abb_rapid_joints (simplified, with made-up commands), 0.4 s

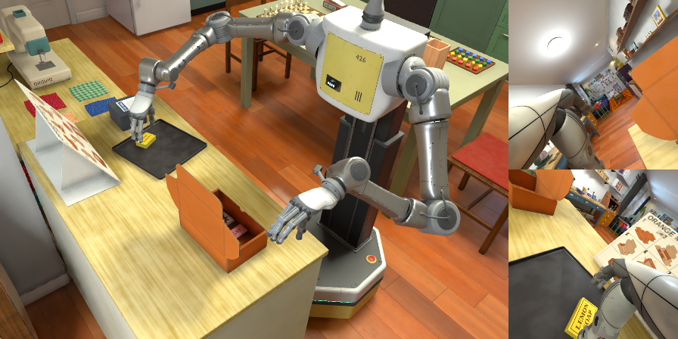R joints 16 75 -25 98 79 -45 -8, 596 -525 70, 0 0 -100, 91 42 0, 82, tips 11 2 134, 26 100 136, 7 100 135, -11 43 71. L joints 20 38 -24 125 -4 -65 48, 667 261 243, 62 -1 -79, -79 2 -62, 104, tips 9 10 133, 24 -110 136, 7 -112 135, -11 -113 131. Torso joints 791. Camera 1231 710 1096, -52 -53 -67, -74 68 4
T_ROB_R: MoveAbsJ [15.8,74.9,-25.4,98.2,79.4,-45.5,-7.8], v10, fine, tool0;
T_ROB_R: g_MoveTo 82.4;
T_ROB_R: Set_thumb [10.6,1.7,134.3];
T_ROB_R: Set_index [25.7,100.3,135.9];
T_ROB_R: Set_middle [7.2,100.3,135.5];
T_ROB_R: Set_ring [-10.6,43.4,71.3];
T_ROB_L: MoveAbsJ [20.4,38.4,-23.9,125.1,-4.3,-64.6,48.1], v10, fine, tool0;
T_ROB_L: g_MoveTo 103.7;
T_ROB_L: Set_thumb [8.8,9.9,132.9];
T_ROB_L: Set_index [24.5,-109.7,135.7];
T_ROB_L: Set_middle [6.5,-112.5,135.0];
T_ROB_L: Set_ring [-10.9,-112.8,131.4];
Set_torso [791.0];

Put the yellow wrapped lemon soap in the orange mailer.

T_ROB_R: MoveAbsJ [14.6,75.4,-24.8,96.7,79.7,-44.5,-7.4], v60, fine, tool0;
T_ROB_R: g_MoveTo 82.3;
T_ROB_R: Set_thumb [10.4,1.9,134.3];
T_ROB_R: Set_index [25.7,100.5,135.8];
T_ROB_R: Set_middle [7.1,100.5,135.5];
T_ROB_R: Set_ring [-10.6,43.6,71.4];
T_ROB_L: Set_thumb [9.1,9.3,132.8];
T_ROB_L: Set_index [24.4,-111.7,134.8];
T_ROB_L: Set_middle [6.4,-113.0,135.8];
T_ROB_L: Set_ring [-10.9,-113.0,131.3];
